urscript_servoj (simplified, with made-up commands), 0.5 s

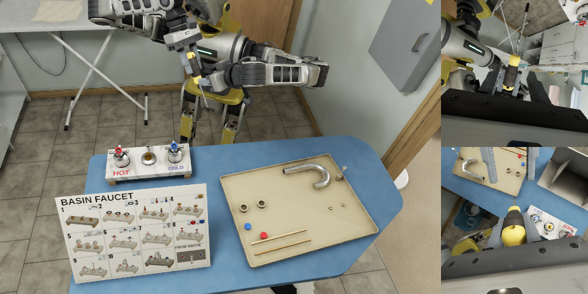R joints 125 19 -75 99 -66 81 19, 341 65 428, 24 45 -86, 93 -35 8, 31. L joints 122 48 -96 81 -16 96 111, 380 137 437, -40 -72 -56, 88 -48 0, 50. Torso joints 433. Base. Camera 1108 427 1040, -61 -20 -76, -36 93 5
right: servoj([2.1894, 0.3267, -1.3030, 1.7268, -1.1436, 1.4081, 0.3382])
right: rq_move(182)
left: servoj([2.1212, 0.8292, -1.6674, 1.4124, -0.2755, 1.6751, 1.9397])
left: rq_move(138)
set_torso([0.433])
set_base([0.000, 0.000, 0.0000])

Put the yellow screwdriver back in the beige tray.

right: rq_move(205)
left: servoj([2.0884, 0.8496, -1.6701, 1.6260, -0.2981, 1.4790, 1.9683])
set_base([0.000, 0.000, -0.0004])
